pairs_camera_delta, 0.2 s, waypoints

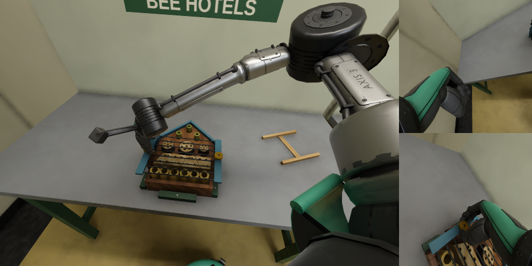R -170 47 515, -5 72 70, -46 -64 62, 17, tips 15 30 123, 25 61 125, 5 62 125, -10 41 57, -21 41 52. L -481 100 207, -5 72 69, 32 67 -67, 0, tips 22 -44 80, 17 -48 125, 6 -43 74, -10 -41 66, -22 -39 60. Base. Head -28 39. Camera 509, 5 -72 -69

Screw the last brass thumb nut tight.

R: position x=+0 y=+0 z=+0 rotation rx=-0.6 ry=+9.6 rz=+9.3 grip=-15 thumb thumb_x=+3 thumb_y=+27 thumb_z=-11 index index_x=-3 index_y=-15 index_z=-6 middle middle_x=+1 middle_y=-15 middle_z=-7 ring ring_x=+0 ring_y=+0 ring_z=+0 little little_x=+0 little_y=+1 little_z=-1 | L: position x=+0 y=+0 z=+0 thumb thumb_x=+0 thumb_y=+0 thumb_z=+0 index index_x=+0 index_y=+0 index_z=+0 middle middle_x=+0 middle_y=+0 middle_z=+1 ring ring_x=+0 ring_y=+0 ring_z=+0 little little_x=+0 little_y=+0 little_z=+1 | base forward=+0 left=+0 turn_left=+0.0 | head pan=+0.1 tilt=+0.0
